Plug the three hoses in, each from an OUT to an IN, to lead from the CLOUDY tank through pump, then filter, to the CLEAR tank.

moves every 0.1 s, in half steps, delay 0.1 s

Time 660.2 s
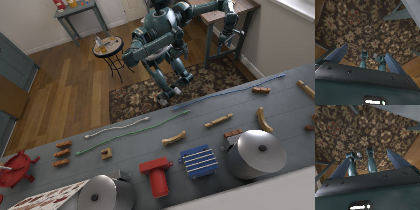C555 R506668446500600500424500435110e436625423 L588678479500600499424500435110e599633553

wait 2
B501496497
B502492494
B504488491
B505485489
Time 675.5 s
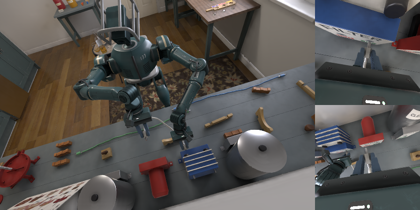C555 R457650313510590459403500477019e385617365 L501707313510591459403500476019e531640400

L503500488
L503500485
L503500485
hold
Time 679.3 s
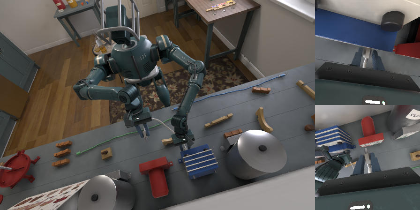C555 R458650313510590459403500477019e385617365 L502707308510591459403500476029e528641398

R502516499 L499490506
R505540494 L496476511
R510568487 L499460516
R515588483 L505450519
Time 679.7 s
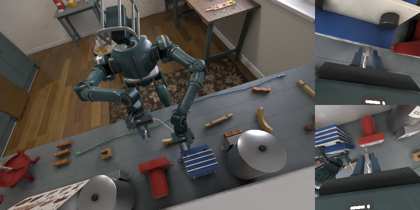C555 R458655312510591459403500477019e385619364 L502704310510590458403500476029e529640398

R518600484 L516444523
R516600485 L523444530
R513598487 L530446532e533466533
R513592490 L533448533
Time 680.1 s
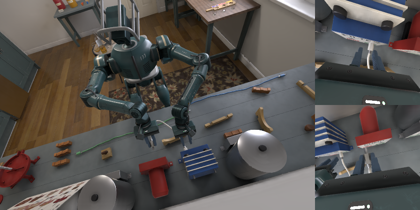C555 R461676309510591459403500476019e387628362 L505692315510590458403500476029e534634403

R508588491 L534452532
R505580494 L532456531
R502576496 L526462528
R502572496 L523466523
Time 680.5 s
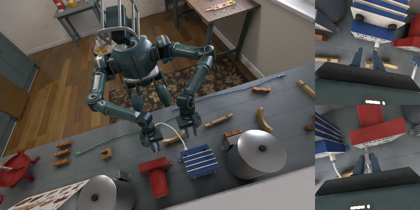C555 R463694307510591459403500476019e389638360 L512682322510590458403500476029e541629410

R500564497 L518474517
R502548499 L514480512
R502530499 L509488508
R500512497
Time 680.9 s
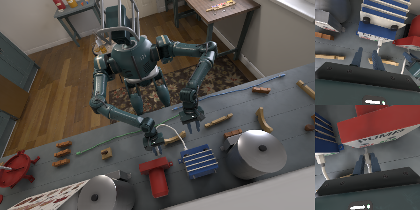C555 R463706306510591459403500476019e390644360 L516677325510590458403500476029e544627415

R499502496
hold
R502498499 L500500500
hold
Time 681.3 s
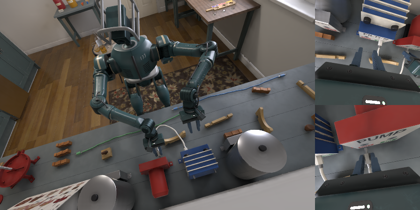C555 R463707306510591459403500476019e391645360 L516677326510590459403500476029e545627415

hold
R499500498
R502504496
R504506492
R505504491
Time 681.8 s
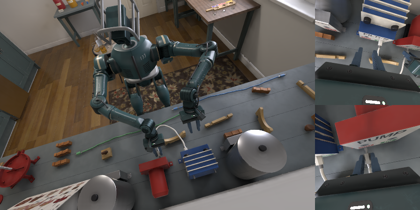C555 R463707305510591459403500476019e391646360 L516677326510590459403500476029e545627415

R503500490
R504500489
R503500488
R505500486
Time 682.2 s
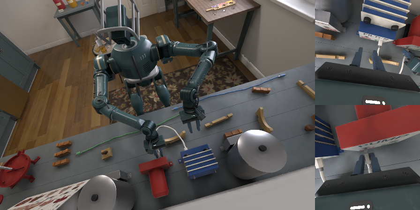C555 R464707303510591459403500476019e393646361 L516677326510590459403500476029e545627415

R505498486
R503500488
hold
hold
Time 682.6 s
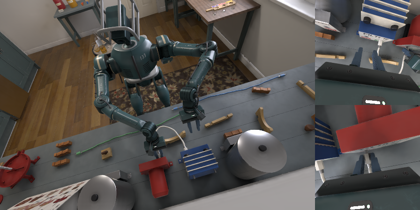C555 R464708302509591460403500477019e395647361 L516677326510590459403500476029e545627415

R505500484
R506500478
R508500474494500499500
R508500468
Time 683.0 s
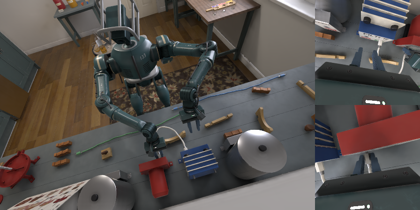C555 R465708301509591461403500477019e397648362 L516676326510590458403500476029e545627415

R509500463492498496500
R509500460491498495500
R509500465
R507500467489500496500
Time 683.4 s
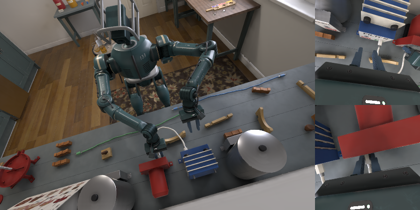C555 R465708300509591460403499476019e399648362 L515676326510590458403500476029e545627415

hold
hold
R505500481494500495500
R502500493495500496500
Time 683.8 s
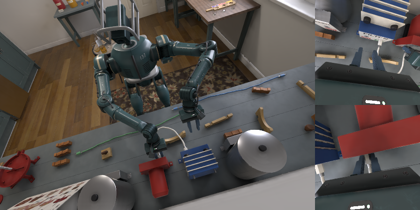C555 R465708300509591460403499476019e399648362 L515676326510590458403500476029e545627415

R502498499
R501498504498500497500
R501498504499500498500
hold
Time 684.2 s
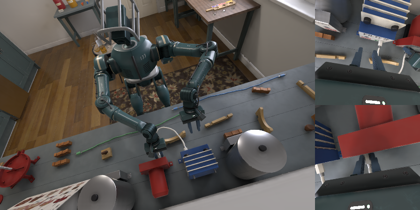C555 R465708300510591459403500476019e396647361 L516677325510590459403500476029e545627415

hold
R500498500
hold
hold
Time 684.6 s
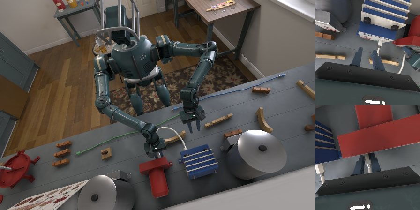C555 R465708300510590459403500476019e396647361 L516677326510590459403500476029e545627415

hold
R500500500
hold
hold
hold
R500500500500500500510
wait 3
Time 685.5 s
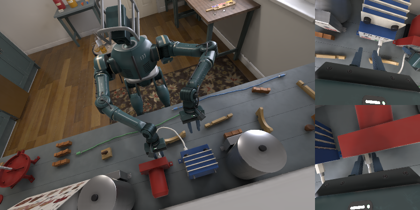C555 R465708300510590459403500476029e396648361 L516677326510590459403500476029e545627415

R498492501 L500500503500498500500
R493466511 L495500514500490500500
R481440517500504500500 L491500527500480500500
R449428516500512500500 L486500541500470500500
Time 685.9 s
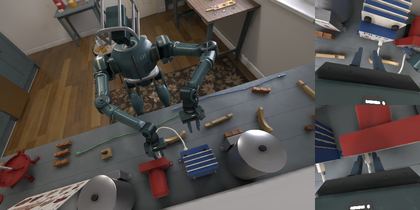C555 R465705300510590459403500476029e395646361 L515677327511591459404500473029e545627416

R420432511500520500500 L485502547500464500500
R401438509500524500500 L485506547502462499500
R396444509503526500500 L487506545502462499500
R389452510503528500500 L487510543500462500500e493486498
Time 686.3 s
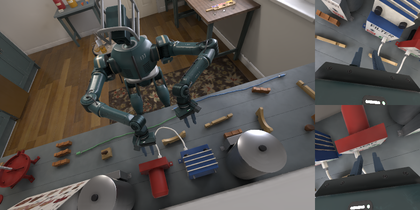C555 R450691303506590457401500488029e380636359 L512677336521590463413500451029e545624417

R385460511501532502500 L488512540500462500500
R380474512500536500500 L487512538500462500500
R381486513500536500500 L488514537500462500500
R377494514501538502500 L489516539500460500500
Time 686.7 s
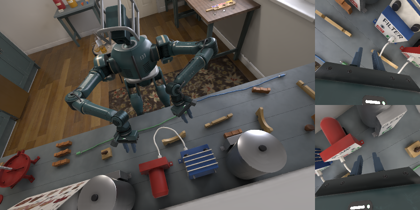C555 R427682306496590457400501510029e362631362 L510680344530590470429500429029e544622416

R380500514501540502500 L489516539502460499500
R383508515501540502500 L488516537503462500500
R383514515500542500500 L487516535501462502500e487494490
R384516516500540500500 L487516535500462500500
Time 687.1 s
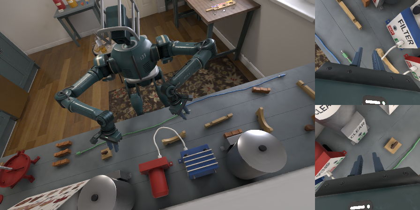C555 R402682309484590460407500537029e345631367 L508683352537591480452500412029e542623414

R385518518500540500500 L488516537500462500500
R387520517501540502500 L488518537500462500500
R389522517501540502500e448510535 L488516537500462500500
R388522518500542500500e448508540 L488516537502462499500
